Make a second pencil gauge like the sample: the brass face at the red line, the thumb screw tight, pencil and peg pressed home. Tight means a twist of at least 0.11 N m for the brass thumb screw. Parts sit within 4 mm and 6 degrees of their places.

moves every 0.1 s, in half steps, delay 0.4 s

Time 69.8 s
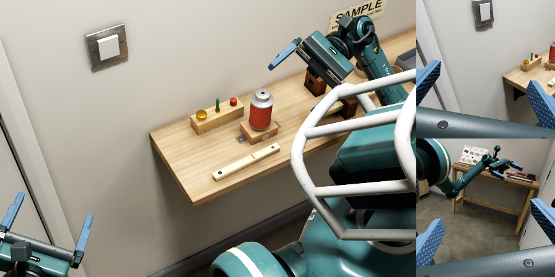C550 R545692442430507429432462563110e624743450 L434703380514507599592535485110e471753297

R506490526494518490460 L543498537488512502460
R513496542492526486460 L563512555484516502460
R515510552492530482460 L573532563482518502460
R517522556492532482463 L579546567480520502460
R517528554490534482500 L579550567480520502460
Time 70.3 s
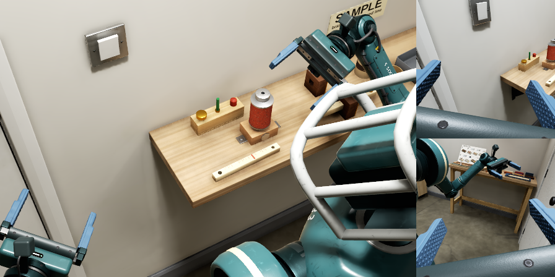C550 R545691444428507431434464566102e624742451 L437702383516510598592535481106e470752297

R517530554490534482500 L579552567480520502464
R517528554490532480500 L577552565480520502500
R517530554490532480500 L577552565480520502500
R517532554492532480500 L577554565480520502500
R517532552492532482500 L575554563480520502500e447452547
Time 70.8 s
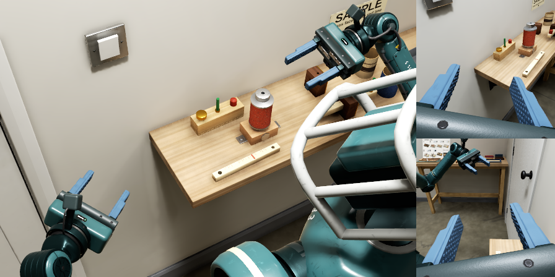C550 R549695457413515453451480585057e636740450 L456712400532527591586532461061e465746297

R519532552492534482500 L573556563478520502500e457480575
R519534552490534482500 L573556563480520502500e472508596
R521534554490534482500 L573554563480520502500e486528608
R521534554490532482500 L573556563480520502500e500538614
R521534552492532480500 L573556565480520502500e512540618
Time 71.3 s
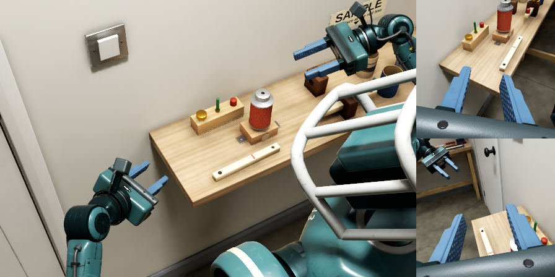C550 R553703470407527477475494597052e648736447 L476726417546543577577525441038e452734304

R521534552492532480500 L573558563480520502500
R521534550490534480500 L571560561480518502500
R523534550490534482500 L569562557480518504500
R523534550492532482500 L563566553480518504500
R523534550492532482500 L545564537484516502500
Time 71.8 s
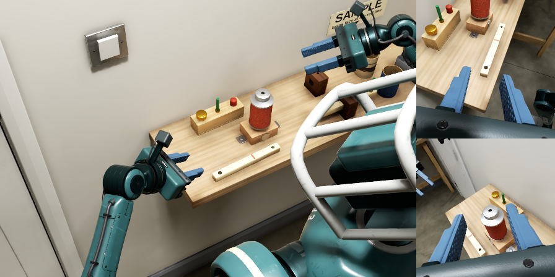C550 R558711483409541499501504600052e656732445 L493739431557556561565515426038e450740331

R521536548490532480500 L524556522490510500500
R523536546490532480500 L508534508496504500500
R523534548492532480500
R523536546492532482500
R523536546490534480500 L500500500
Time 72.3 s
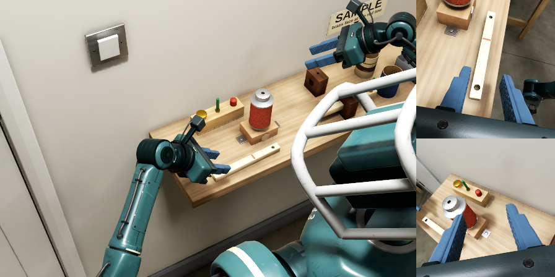C550 R564721497421557522534510594052e659727445 L510758446564566539551501414038e458746355

R525536546490534480500
R525536544492532480500
R525538542492532480500
R523538540492532482500
R523542538492532482500
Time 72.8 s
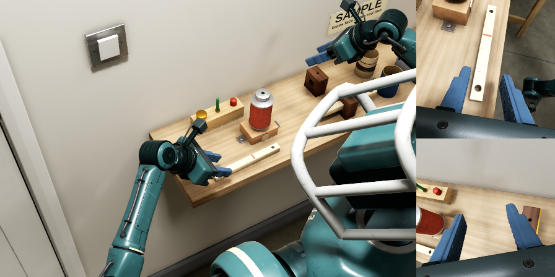C550 R570730509441572537561510578052e656725448 L511761446564567537550500413038e459747356

R521544534492532482500
R516544524494526484500
R510542512496518490500
R504526504498508494500
R502510502
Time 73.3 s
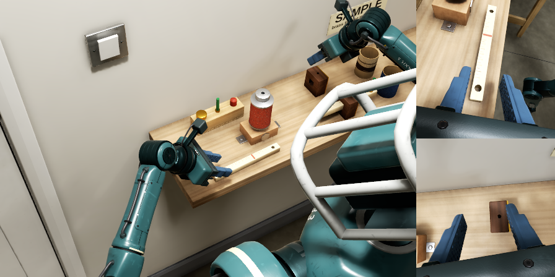C550 R577741519466583544582504557052e649724452 L511761446564567537550500414038e459747356

R500500500500500500500
hold
R500502500 L500502500
R498518498 L492514500
R498534496 L484526500500498500500
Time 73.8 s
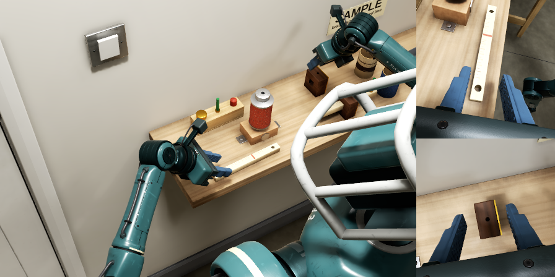C550 R578748522476587544588500548052e645726454 L511761446564567537550500414038e459747356

R498538496 L486530500
R500534498 L494530500
R500534500 L498530500
R500532500 L500528500
R500520500 L500516500
hold
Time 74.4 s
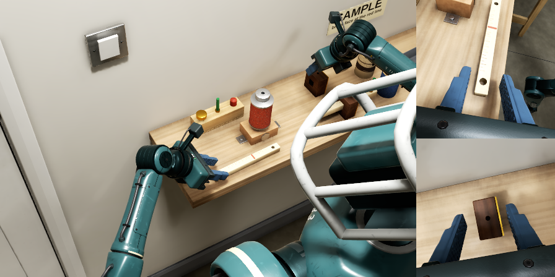C550 R578753521476587544588500548052e646728452 L508765446564567538551500414038e459748354

L500500500
R500500500498500500460 L500500500500500500462
R500500500498500500460
R500498500500500500460
R500498500500500500460
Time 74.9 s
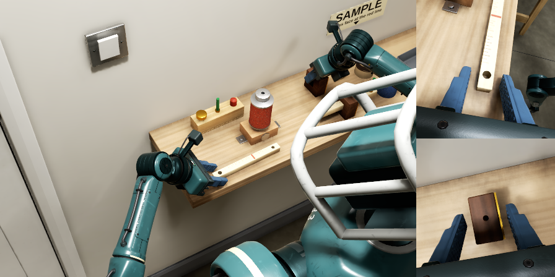C550 R578759521476587544588500548052e647730451 L508770446564567538551500414038e460750353

R500500500500500500466
hold
hold
hold
R500480498 L500484500
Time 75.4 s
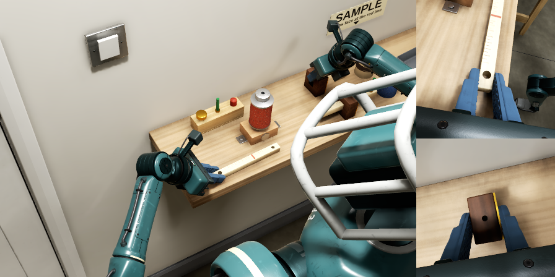C550 R578759521476587544588500548034e647730451 L508770446564567538551500414018e460750353

R498458494500502500500 L496470500
R494434474 L472474494500506500500
R485428450500504500500 L446490491500512500500
R479432428500506500500 L420494491500518500500
R471444414500506500500 L408490494500522500500
R466456407500506500500 L400486494500522502500
R462462405 L398486494500520502500
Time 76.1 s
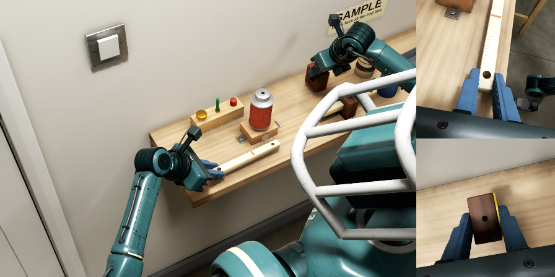C550 R578752519476587544588500547033e647727452 L506766446564567537550500413017e459748354

R456468405500504500500e470494514 L400490494500514500500
R452474405500506500500e470476520 L408496494500506500500
R446480405500506500500e464456527 L430504497
R442486407498506500500e458448529 L458508501
R437492411498504500500e438450527 L482508502
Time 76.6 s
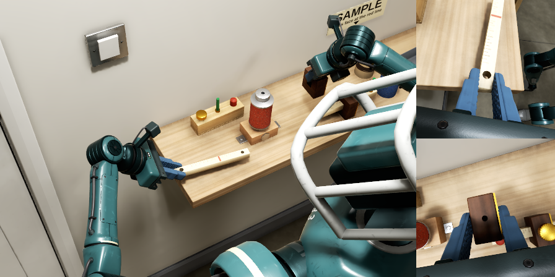C550 R570738498479586546590500543033e645725454 L483763443570567525533500406017e455741357

R431498417500504500500e426448525
R423508425500506500500e414444521
R415518437500506500500e412442517
R411532453500504500500e408446508
R411544469500504500500e412470499
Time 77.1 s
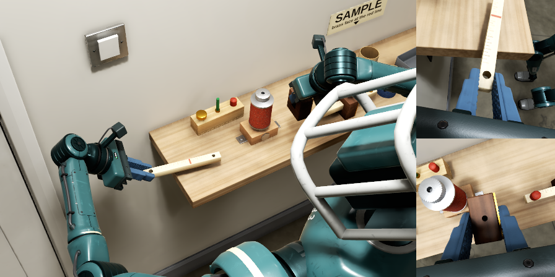C550 R556733474481586546592500538033e634715460 L467764443571567523531500405017e453736360

R418558485500506502500e422502493
R426572499e434528489
R446580507500504502500e454540489
R464576509e472538490
R484558504
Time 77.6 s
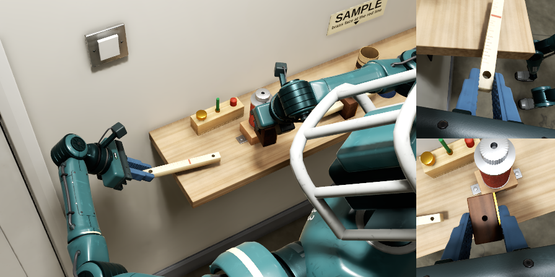C550 R534739459484587547594499534033e611702463 L467764443571567523531500405017e453736360

R494536502
R500518500
hold
hold
L516502506
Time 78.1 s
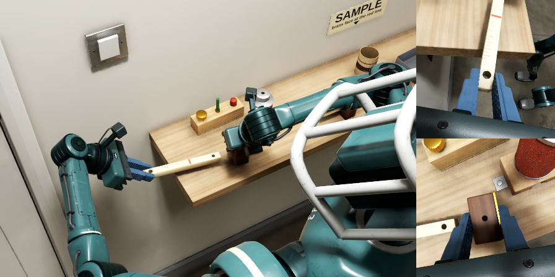C550 R522756460485587548595500530033e600710461 L467764443571567523531500405017e453736360

L532502509500500498500
L536500511
L526500510
L522500508
L522500506
